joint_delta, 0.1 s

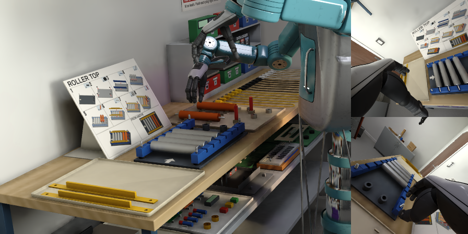R joints 20 43 -4 94 84 -76 -55, 469 -307 118, 11 18 -98, 48 85 21, 38, tips 15 20 124, 21 74 126, 4 73 125. L joints 110 33 -85 129 71 -95 93, 412 89 336, 0 0 -100, -100 0 0, 96, tips 15 12 123, 21 -106 124, 4 -106 125. Torso joints 362. Base. Camera 516 1801 623, 2 -97 -26, -100 0 -8

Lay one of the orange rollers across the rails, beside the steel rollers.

R501543534420545466422500t500500500i500500500m500500500 B500500500
